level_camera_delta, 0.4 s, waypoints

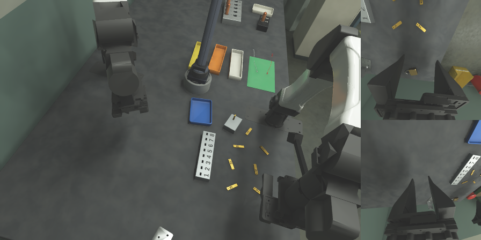R -78 518 441, 17 97 -16, 97 -14 19, 34. L 279 524 206, -3 100 -1, 96 3 -28, 75. Camera 1433, 8 78 62, 100 -10 0

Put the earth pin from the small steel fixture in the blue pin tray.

R635499531478460489500
